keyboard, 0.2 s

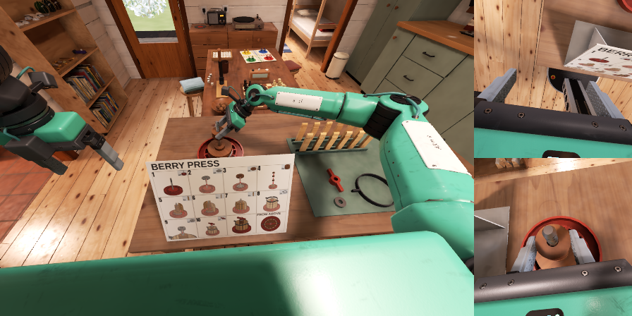R -75 442 483, -70 70 -9, -13 -1 99, 50. L -319 279 195, 1 100 0, 100 -1 9, 110. Base. Camera 616, 0 79 61, 100 0 0

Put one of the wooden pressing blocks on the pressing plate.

R> f30 s1 x9
